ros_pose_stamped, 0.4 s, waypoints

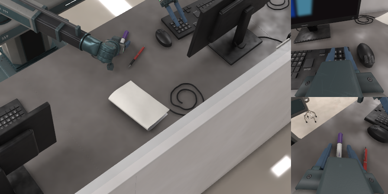R 484 185 21, -44 66 -61, 83 55 -1, 50. L 579 445 54, 88 -8 -47, -8 -100 1, 30. Camera 1523 -609 1630, -39 36 -84, 63 78 4
right_pose: {position: {x: 0.4837, y: 0.1849, z: 0.0210}, orientation: {x: -0.426, y: -0.790, z: -0.206, w: 0.389}}
right_gripper: {position: 0.0502}
left_pose: {position: {x: 0.5794, y: 0.4453, z: 0.0544}, orientation: {x: 0.857, y: -0.033, z: 0.514, w: 0.024}}
left_gripper: {position: 0.0299}

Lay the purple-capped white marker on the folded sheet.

right_pose: {position: {x: 0.4833, y: 0.1850, z: 0.0165}, orientation: {x: -0.428, y: -0.795, z: -0.204, w: 0.379}}
right_gripper: {position: 0.0102}
left_pose: {position: {x: 0.5793, y: 0.4453, z: 0.0547}, orientation: {x: 0.858, y: -0.034, z: 0.513, w: 0.024}}
